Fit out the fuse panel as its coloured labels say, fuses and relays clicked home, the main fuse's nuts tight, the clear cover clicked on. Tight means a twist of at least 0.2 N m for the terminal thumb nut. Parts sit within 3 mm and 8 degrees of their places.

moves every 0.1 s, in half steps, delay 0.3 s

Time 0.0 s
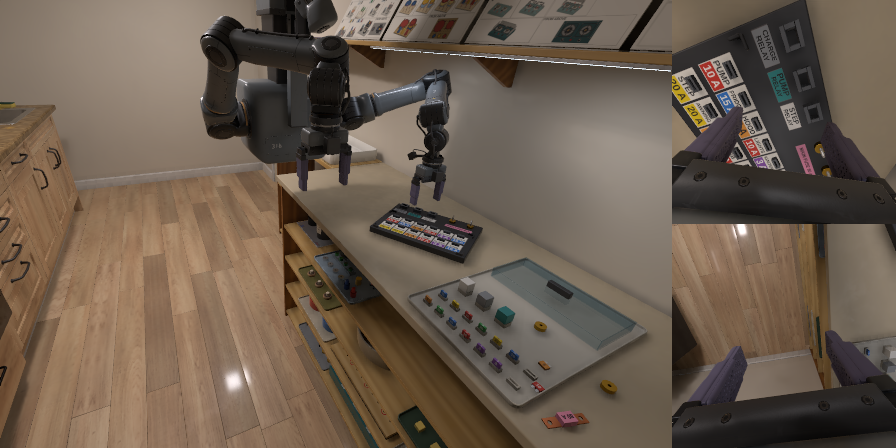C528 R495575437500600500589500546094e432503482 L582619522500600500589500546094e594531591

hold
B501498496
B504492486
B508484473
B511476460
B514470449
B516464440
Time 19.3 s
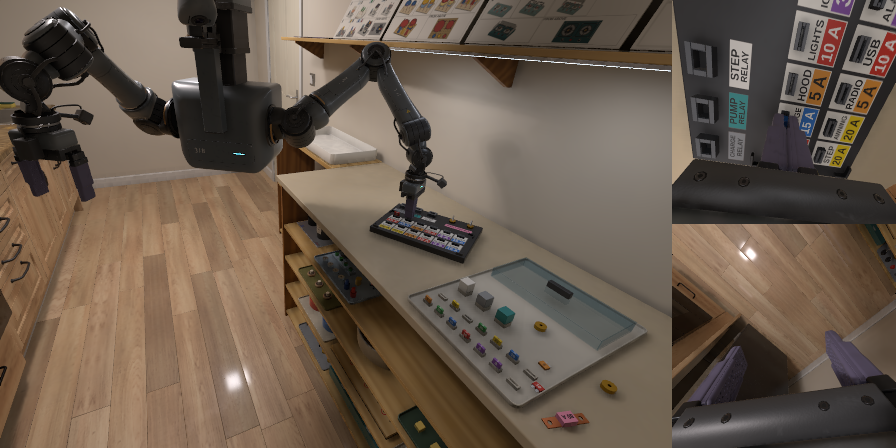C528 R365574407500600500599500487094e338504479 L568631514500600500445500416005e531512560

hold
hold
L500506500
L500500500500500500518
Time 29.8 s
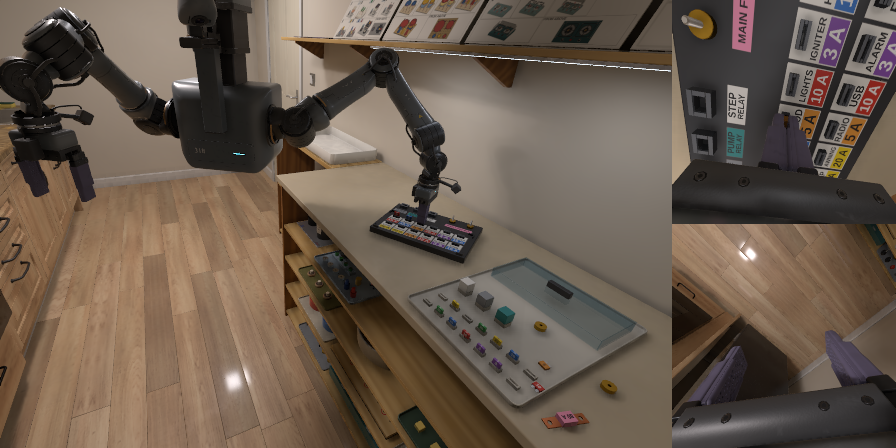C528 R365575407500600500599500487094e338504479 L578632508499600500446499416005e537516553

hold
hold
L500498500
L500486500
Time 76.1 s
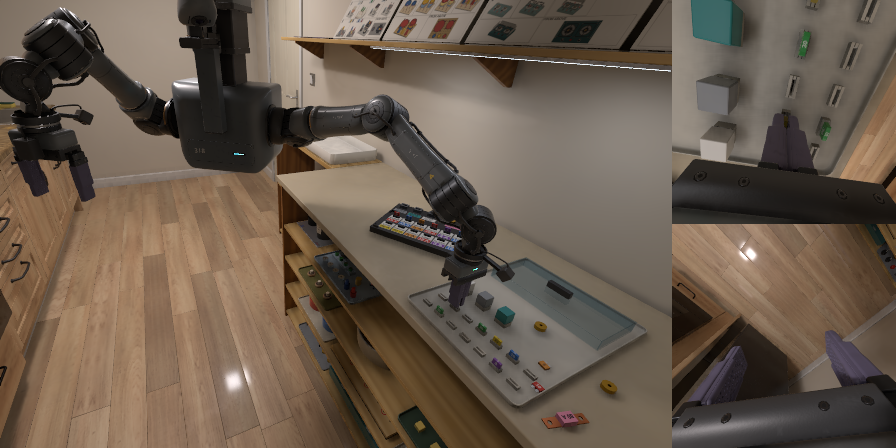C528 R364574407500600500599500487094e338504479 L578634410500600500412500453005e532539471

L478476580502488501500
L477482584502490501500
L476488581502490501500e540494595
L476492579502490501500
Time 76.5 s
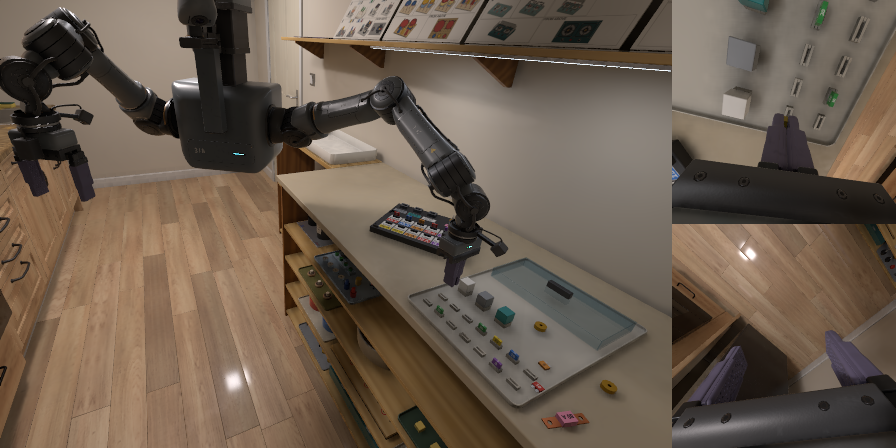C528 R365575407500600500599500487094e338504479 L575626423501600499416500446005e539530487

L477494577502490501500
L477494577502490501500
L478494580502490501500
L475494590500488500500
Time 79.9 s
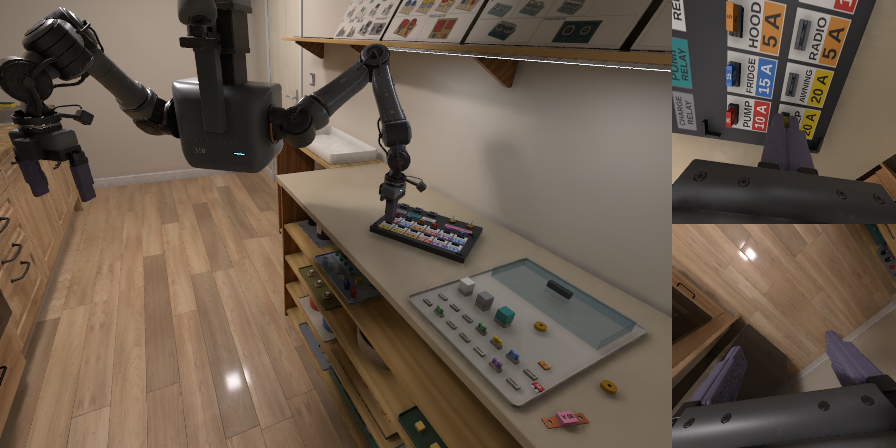C528 R365575407500600500599500487094e338504479 L550632508500600500445500416005e531513562

hold
hold
L500498500
hold
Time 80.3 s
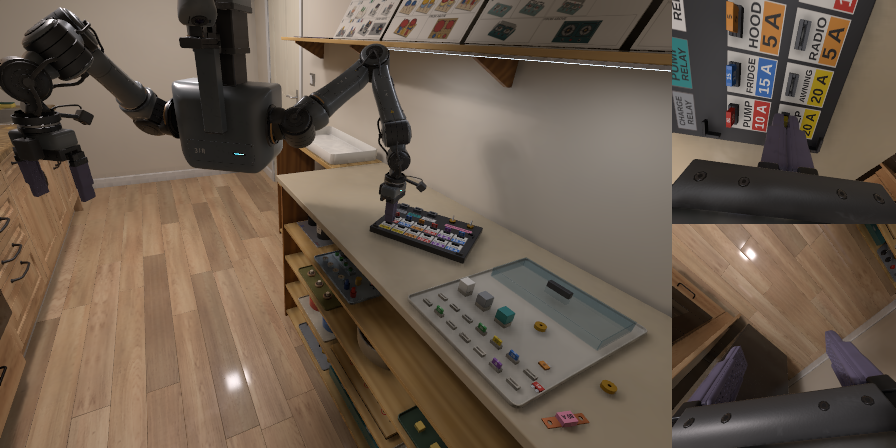C528 R365575407500600500599500487094e338504479 L550632508500600500445500416019e531513562

L500498500
L500486500
L501472498500498500522
L508470486502488501500
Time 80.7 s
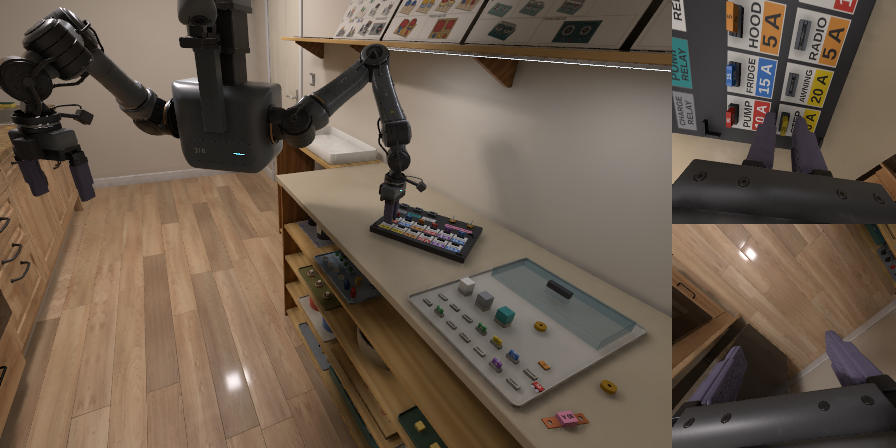C528 R365574407500600500599500487094e338504479 L550632508500600500445500416023e531513562

L515472469502476504500
L523478450503466507500
L528482436503458507500
L531486429503450510500
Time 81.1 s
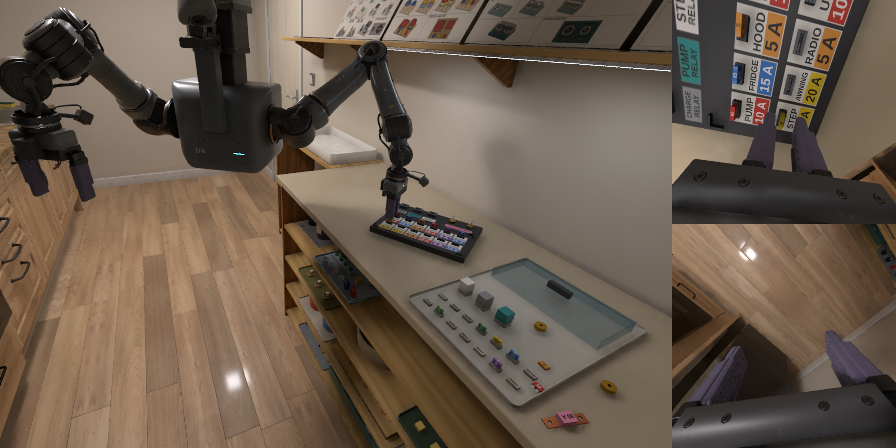C528 R365574407500600500599500487094e338504479 L552626505499600500453500412031e530511561

L533490426503442510500
L533494426502440511500
L533494423500442510500
L533494423499442509500
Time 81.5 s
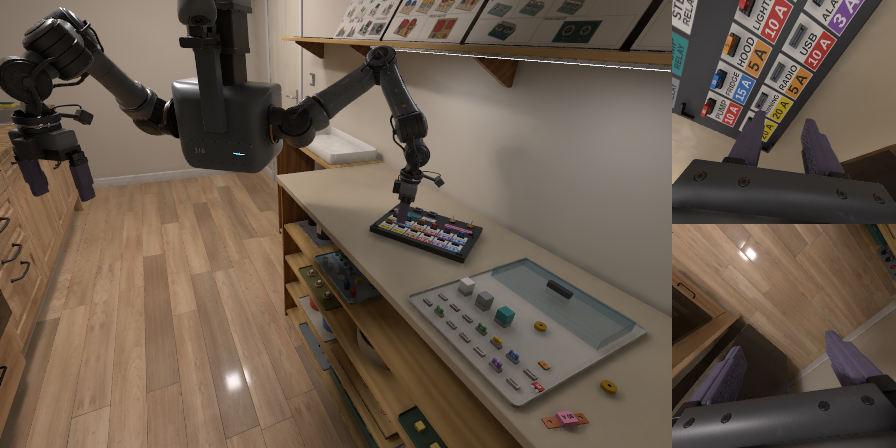C528 R365575407500600500599500487094e338504479 L559622490492600501489500401045e538516550

L534496421497440510500
L536498422496440509500
L536498422494440508500
L535498419494442508500
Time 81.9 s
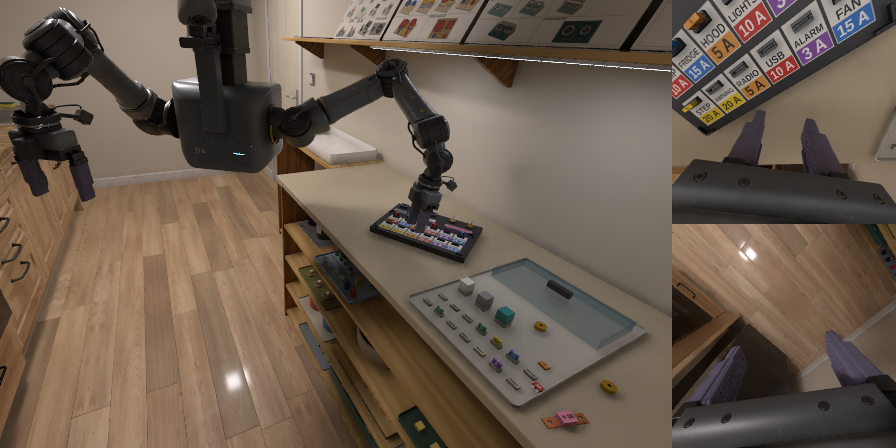C528 R365575407500600500599500487094e338504479 L566621473484599494534500406045e546524540

L535500419493442507500
L537500421491440506500
L538500422491440506500
L540502420489442505500
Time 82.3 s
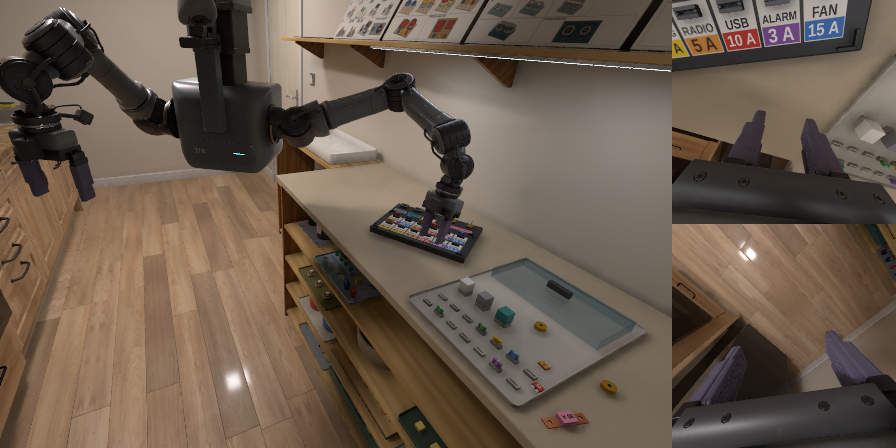C528 R365574407500600500599500487094e338504479 L574621455483597483572500431045e551534531

L540504420490442503500
L540504420489440502500
L541504419489440502500
L542504420488440499500
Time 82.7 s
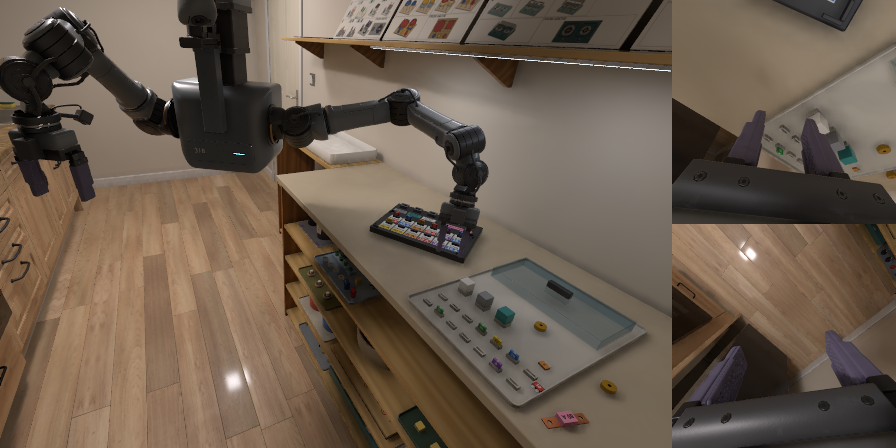C528 R365575407500600500599500487094e338504479 L583621438489595469595501469045e554544523

L542508424490442497500
L538510433491448496500
L532512444491454496500
L526514460493462495500
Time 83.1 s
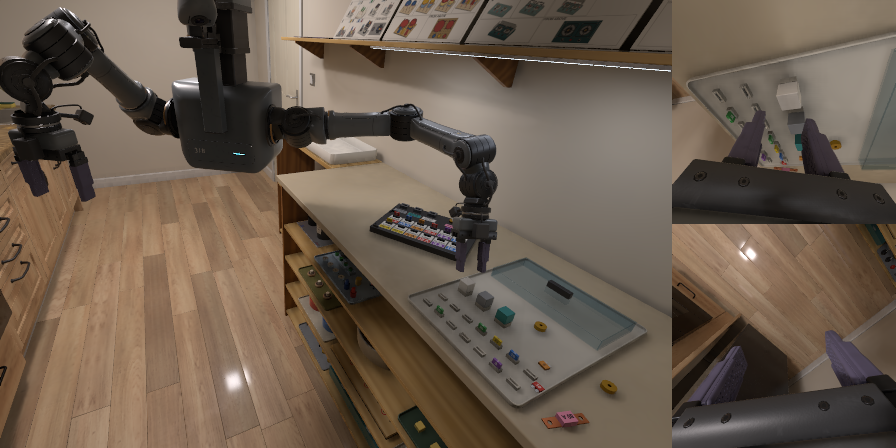C528 R365575407500600500599500487094e338504479 L592623420505592460599501515045e554554513

L519514474495470497500
L508508486497484498500
hold
hold
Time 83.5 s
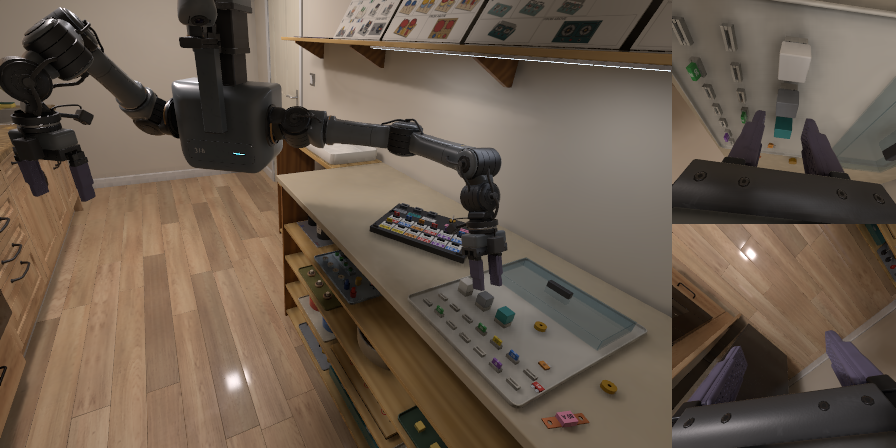C528 R365574407500600500599500487094e338504479 L597626411518590459590501543045e553562505

hold
L502520501500498500500
L502540501
L500542500498498499500
L500534500
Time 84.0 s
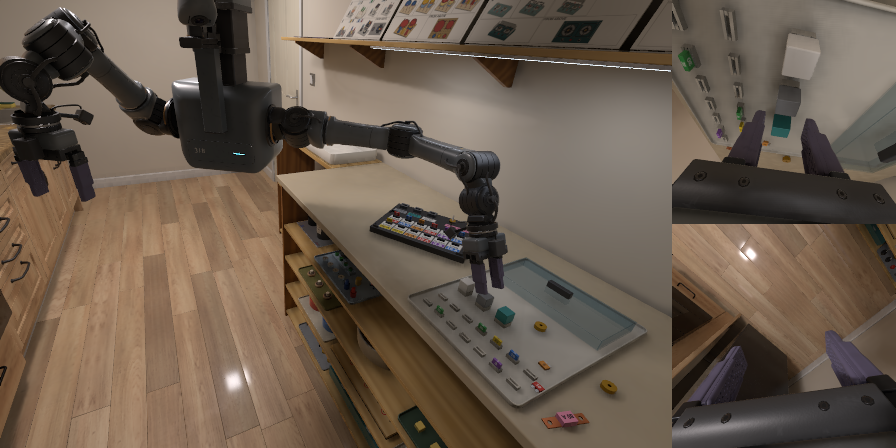C528 R365574407500600500599500487094e338504479 L597626410520589459589501545045e553562505

L502518501
hold
L500500500
L500500500501500498460
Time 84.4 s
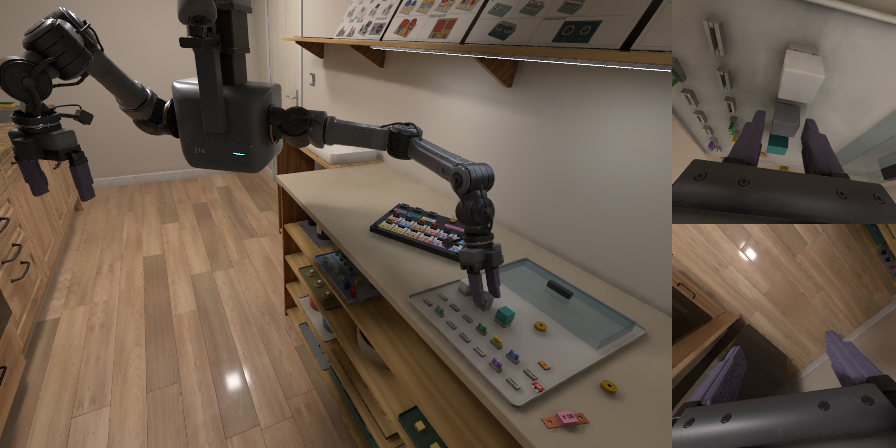C528 R365575407500600500599500487094e338504479 L598635411521589459589500546045e553563506

L500500500503500500460
L500500500500500500460
hold
hold
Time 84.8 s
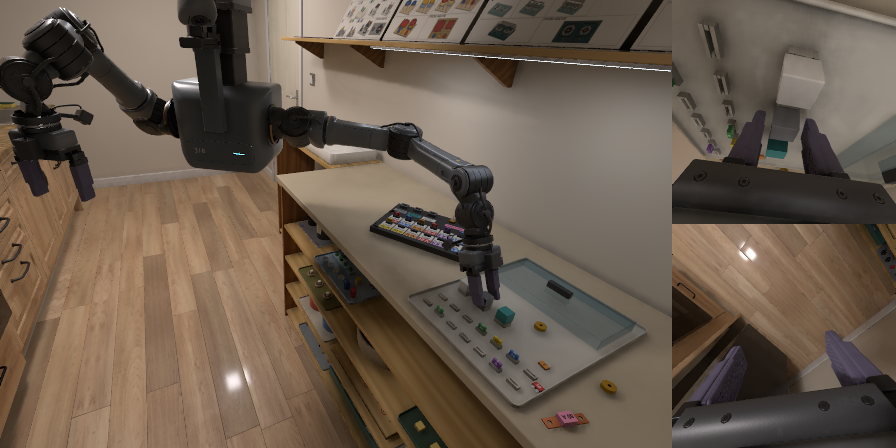C528 R365575407500600500599500487094e338504479 L598635411522589460589500546045e553564505

L498500499502500501466
hold
hold
hold
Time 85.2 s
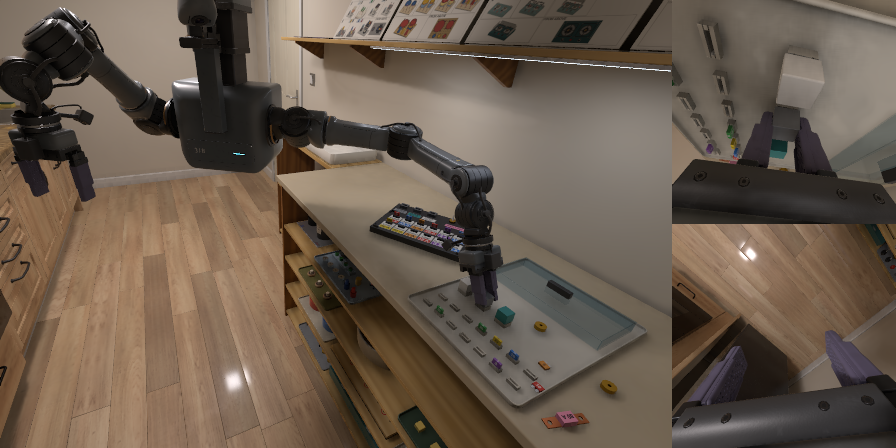C528 R365575407500600500599500487094e338504479 L598635411521589460589500546027e553563505

hold
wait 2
L500480500
L499458504500502500500
L497450518500512500500
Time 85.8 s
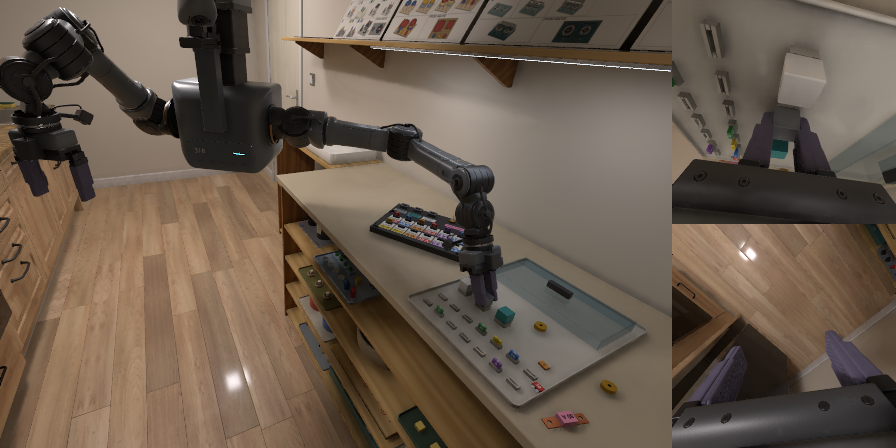C528 R365575407500600500599500487094e338504479 L598635411521589460589500546027e553564505

L492454536500524500500
L484460560500534500500e507424573
L479468581499544502500e501416589
L474476595499552502500e493424589
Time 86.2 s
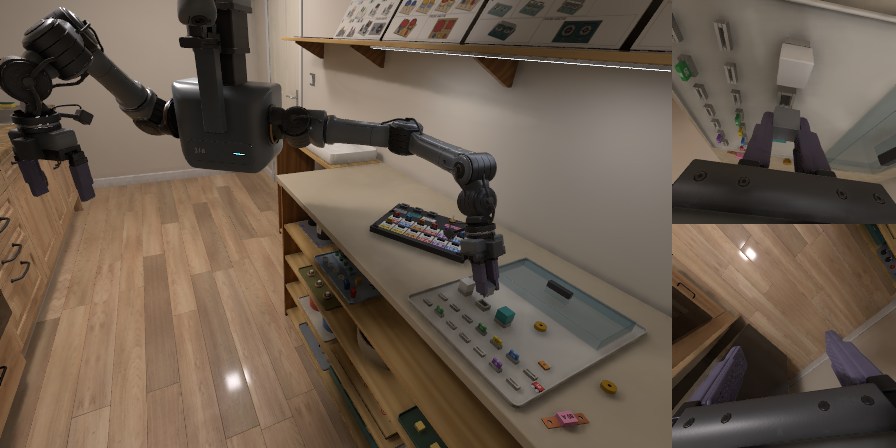C528 R365574407500600500599500487094e338504479 L597625415518589458592499538027e554557511

L473482601500558503500
L473486604502560501500
L473486604500560500500
L472490605499562502500
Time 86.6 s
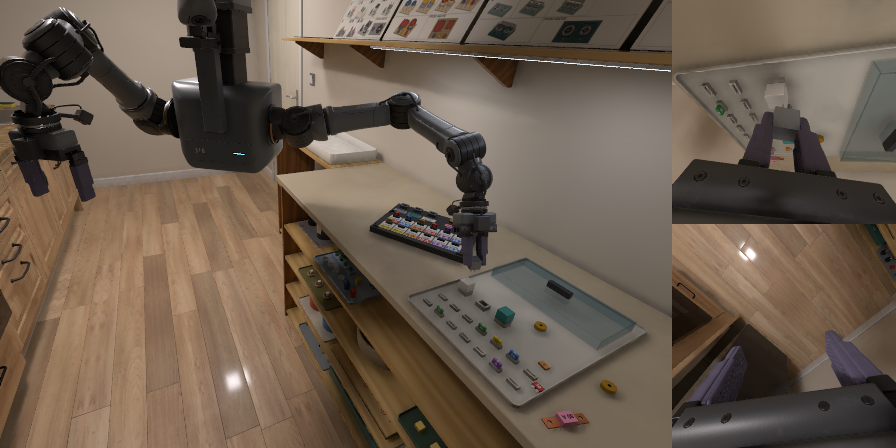C528 R365575407500600500599500487094e338504479 L591619434501589455600500501027e553540529

L474492606500562503500
L474494606502560501500
L474494606500562500500
L475498607500562500500
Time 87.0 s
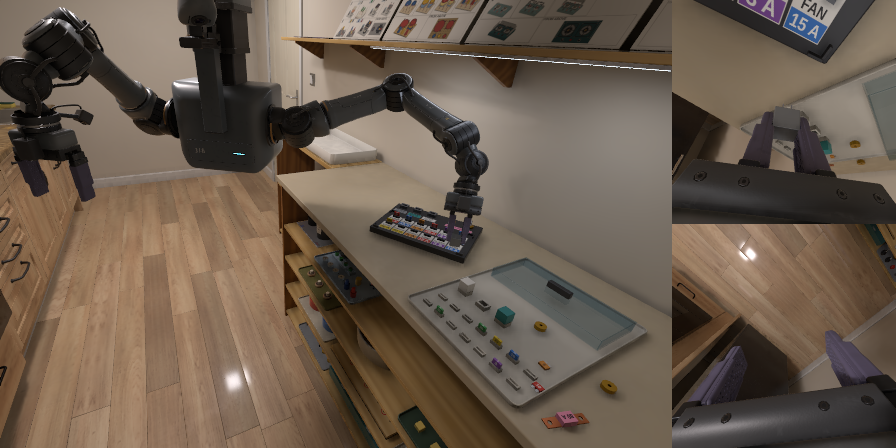C528 R365575407500600500599500487094e338504479 L585617457480589459590500457027e548530541

L475498607500560500500
L476500610502560501500
L477502609502562501500
L478502607500560500500
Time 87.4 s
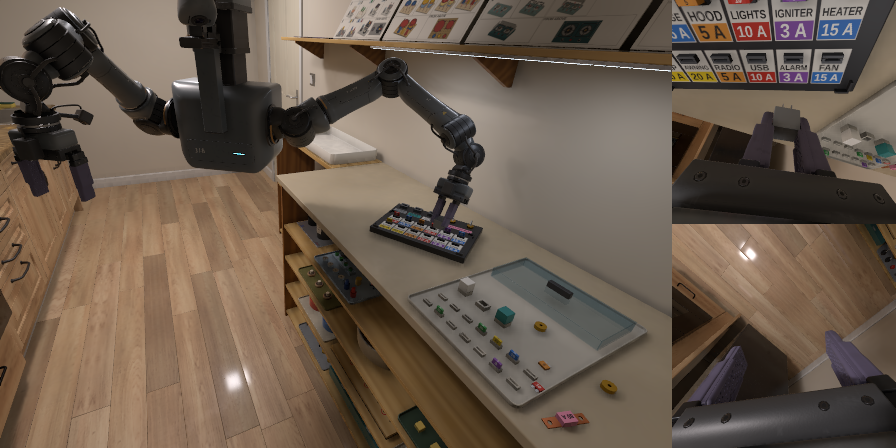C528 R365575407500600500599500487094e338504479 L580616481465589472562499421027e543520543

L478502610500560500500
L478506610502560501500
L480508608502560501500
L481512609500560500500
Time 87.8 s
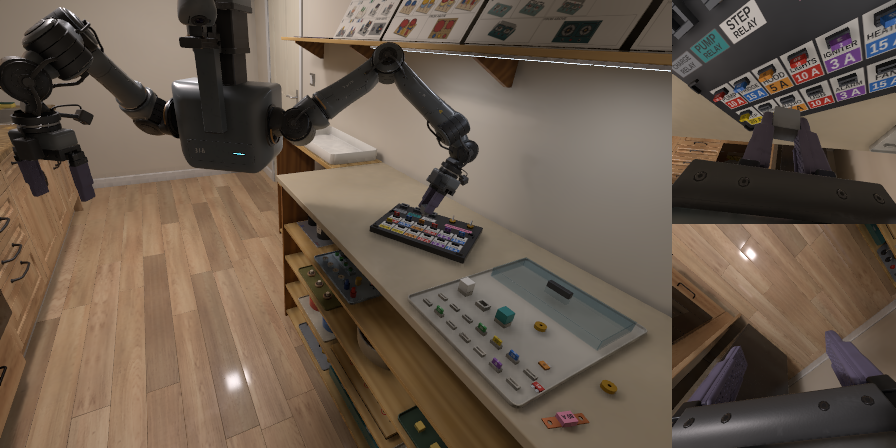C528 R365575407500600500599500487094e338504479 L575617505456589491520500402027e537510537

L482514608500560500500
L484516594500554500500
L487520577500546500500
L492524556501538498500
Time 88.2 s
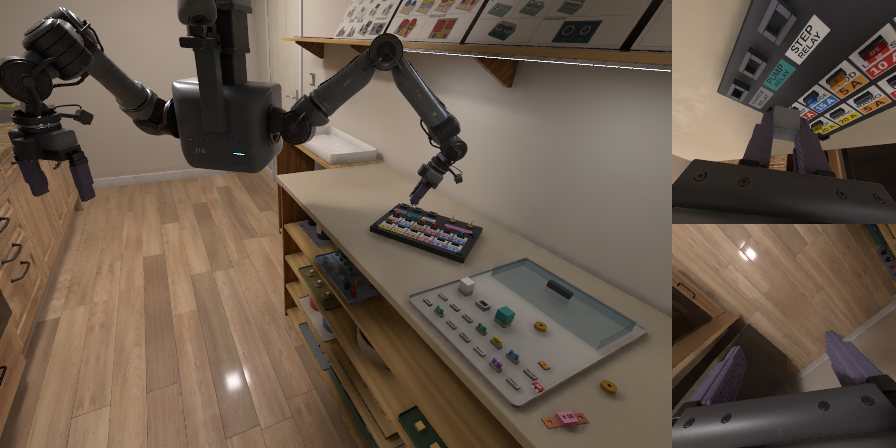C528 R365575407500600500599500487094e338504479 L570619529456589511475500403027e534504526

L495522535501530498500
L498514516500516500500
hold
hold
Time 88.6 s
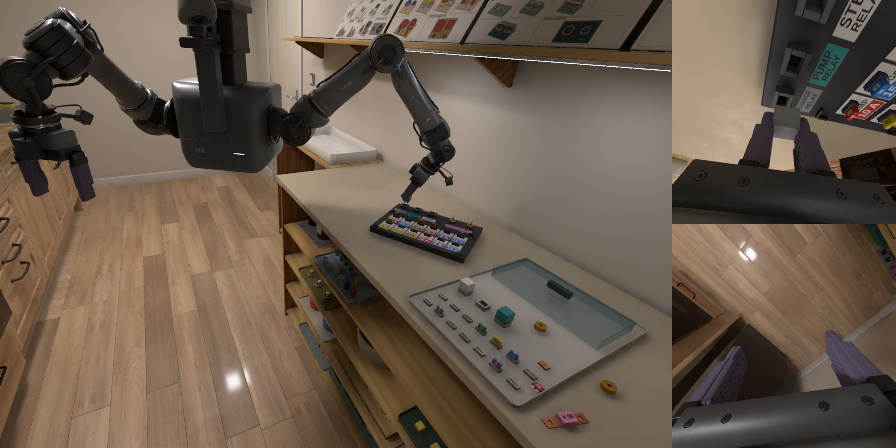C528 R365575407500600500599500487094e338504479 L568624542462589524447500415027e534505519

hold
L500500500
hold
L500502500
L497508500
L497512500500502500500
L500514500
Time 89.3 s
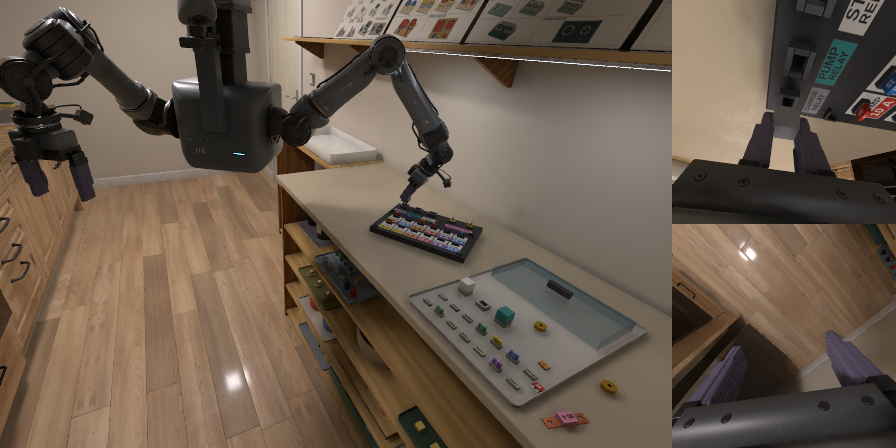C528 R365575407500600500599500487094e338504479 L568625543462589524446500416027e534505519

L500514500
L500516500
L500520500
L499524502
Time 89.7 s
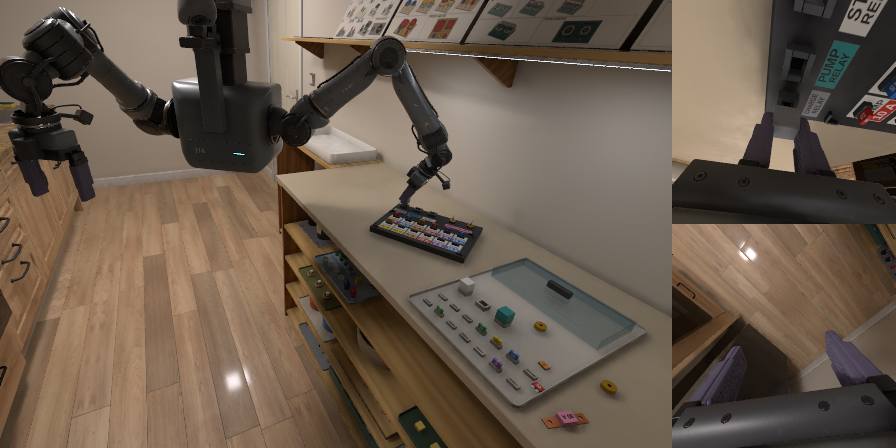C528 R365574407500600500599500487094e338504479 L568627543462589525445500417027e536507519

L499526502
hold
hold
L500510500500500497500
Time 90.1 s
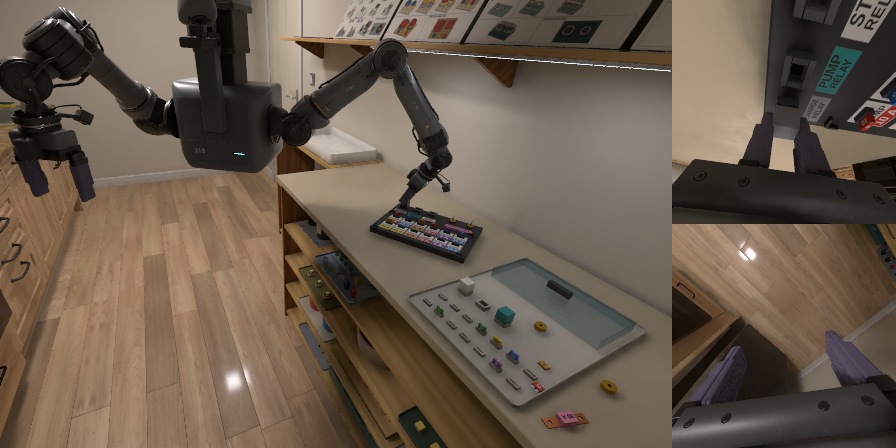C528 R365575407500600500599500487094e338504479 L568629543461589525445499416027e537508519

L500502500500500500517
L500500500
hold
hold
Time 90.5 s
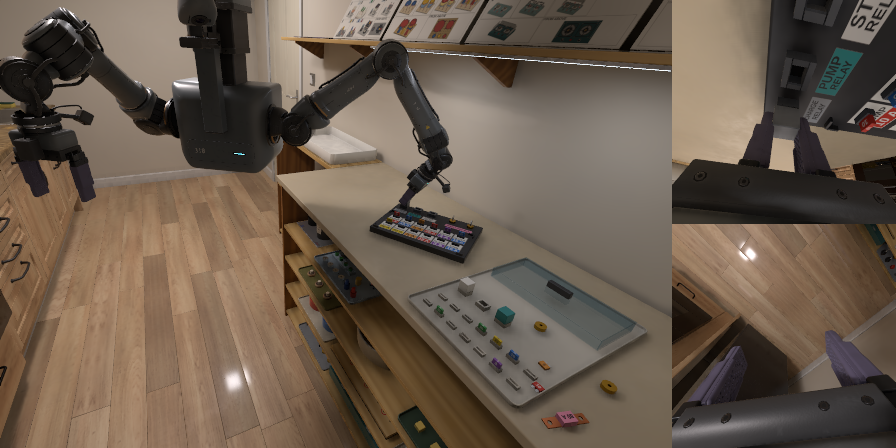C528 R365575407500600500599500487094e338504479 L568629543461589525445500416027e537508519

hold
hold
L500496500
L500480500
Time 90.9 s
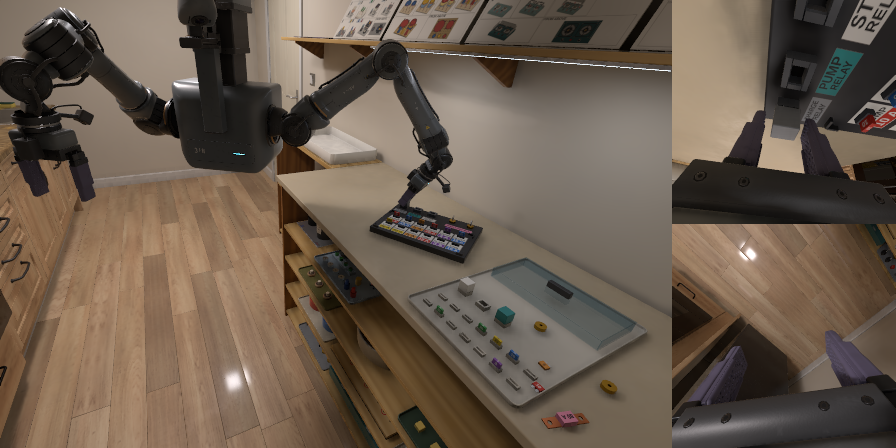C528 R365574407500600500599500487094e338504479 L568629543461589525445500416044e537508519

L501462496500500500478
L505456472498502496500
L511464444494506491500
L515472413491508489500
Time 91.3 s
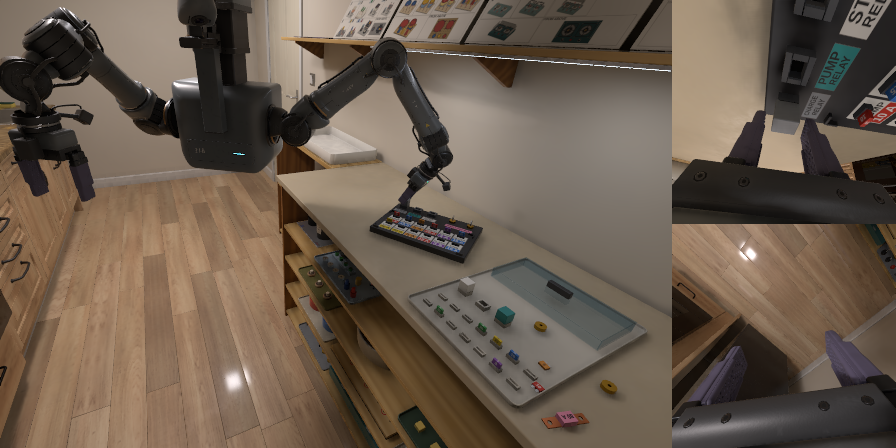C528 R365574407500600500599500487094e338504479 L568625542461589525445500416044e535505518

L519480391489508485500
L520486379487510481500
L522490373485510480500
L521494370482512480500
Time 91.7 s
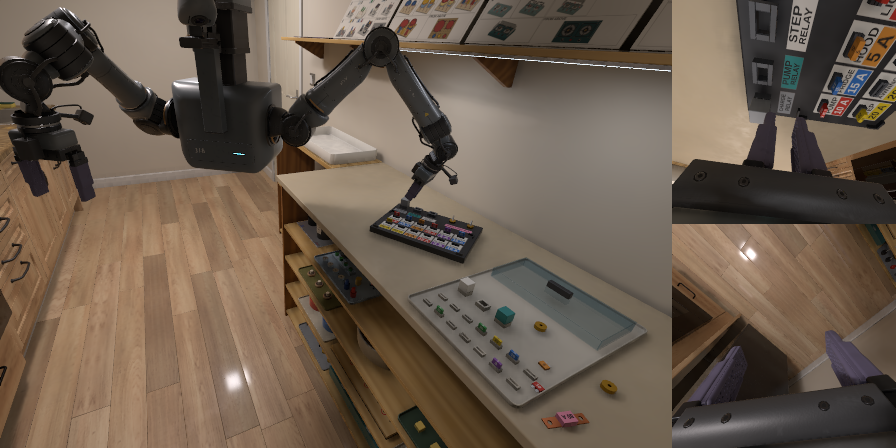C528 R365575407500600500599500487094e338504479 L571618524471593521441500419022e528499517

L522496369481512479500
L522498369481512479500
L521498370481512482500e505508476
L521500370481512482500
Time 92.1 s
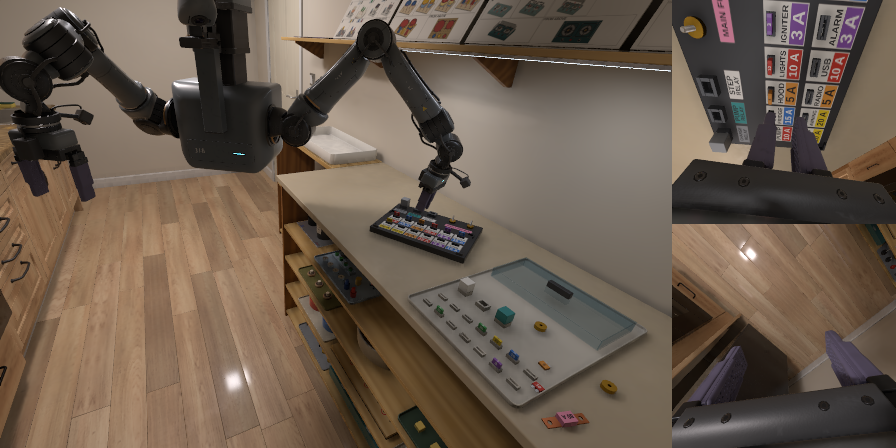C528 R365575407500600500599500487094e338504479 L576617496487599511434500425022e526497515

L522502369479512481500e520522485
L522502369479512481500e525528486
L521502367478512482500e521530473
L521506367478512482500e518532461
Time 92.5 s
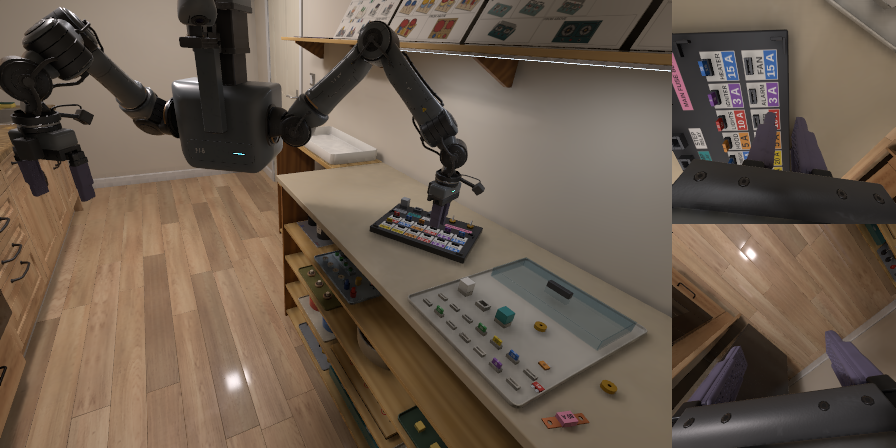C528 R364574407500600500599500487094e338504479 L581616467502600498427500432022e529501510

L521506370478512482500e514534456
L519508369478512482500
L519510369477512484500
L519512369477512484500
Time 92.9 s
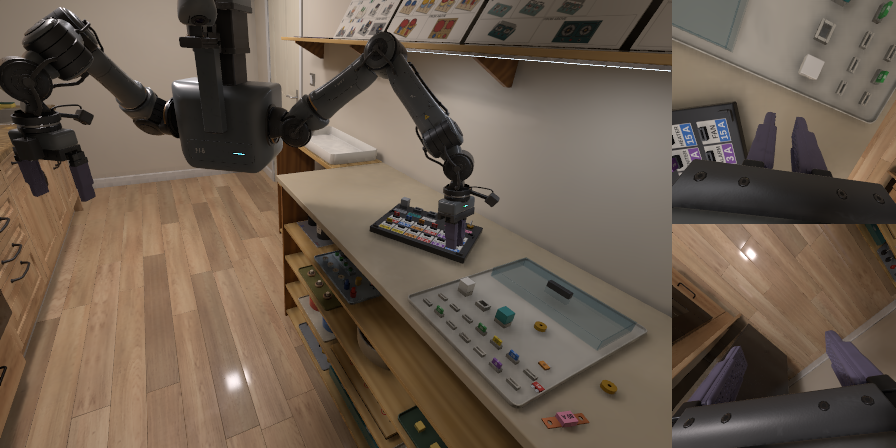C528 R365575407500600500599500487094e338504479 L585617438514597481421500438022e532508502

L519514369477512484500
L519518369476512485500
L520524375476512485500
L517530390478510487500
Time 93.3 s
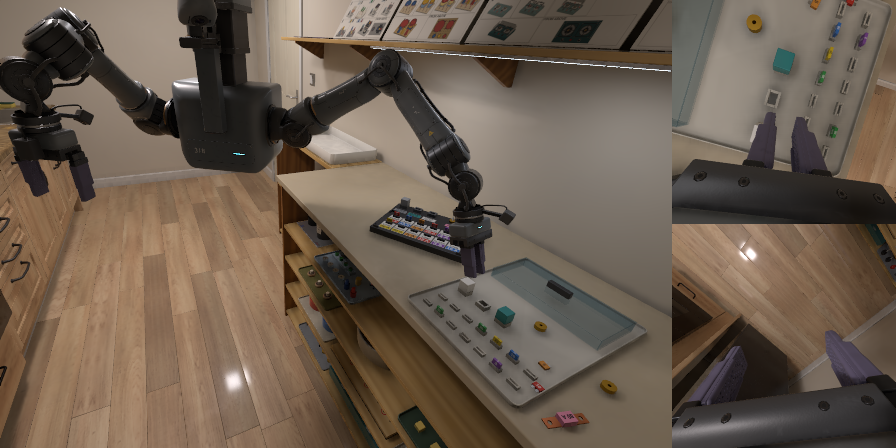C528 R365574407500600500599500487094e338504479 L589619408523590464416500446022e535519490

L512532410479510488500
L508534440483508490500
L507534466487506494500
L505522486493504495500
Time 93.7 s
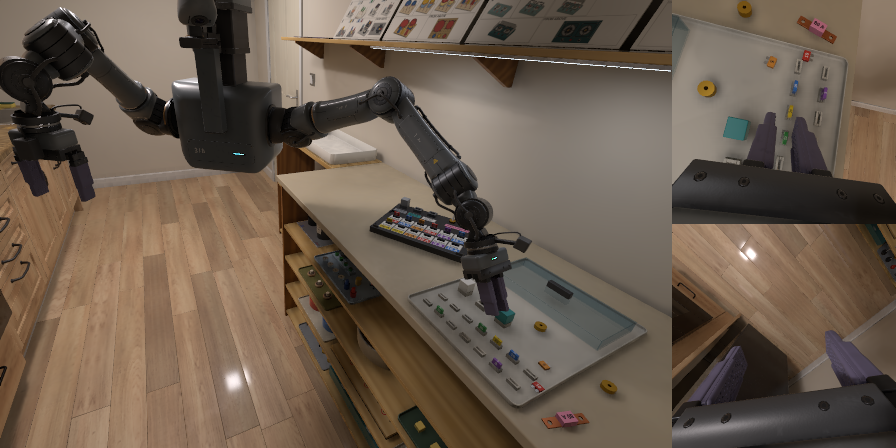C528 R364574407500600500599500487094e338504479 L593625384527581448412499453022e535534478

L502508497
hold
hold
hold
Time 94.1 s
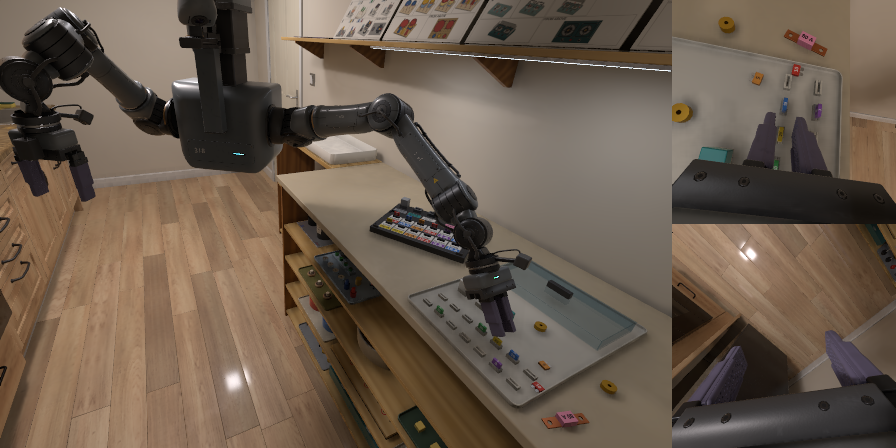C528 R365575407500600500599500487094e338504479 L594629379529577443411500455022e536540475

hold
L500514500
L502528501
L502530501
L502522501
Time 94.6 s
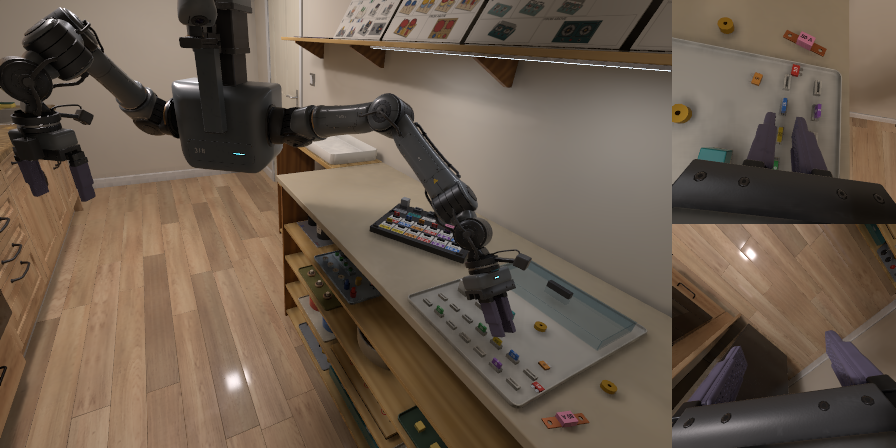C528 R365574407500600500599500487094e338504479 L593631379529577443411500455022e536541475

L500512500
hold
hold
L500500500500500500478
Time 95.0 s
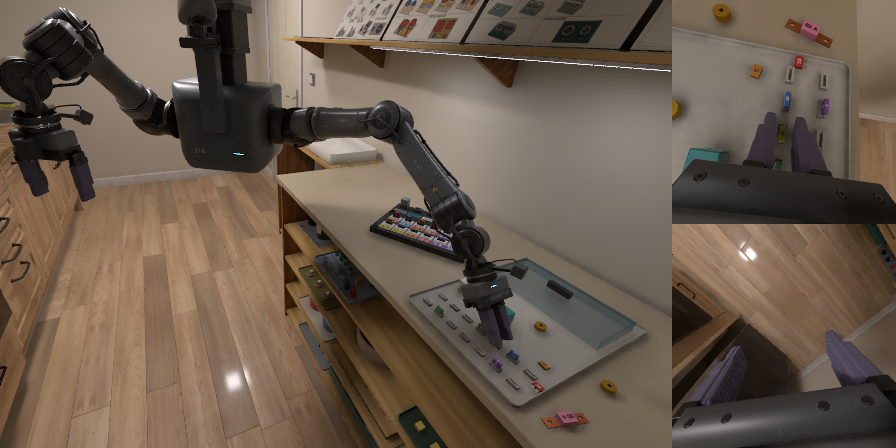C528 R365575407500600500599500487094e338504479 L594636379529577443411500455022e536544474

hold
hold
hold
hold
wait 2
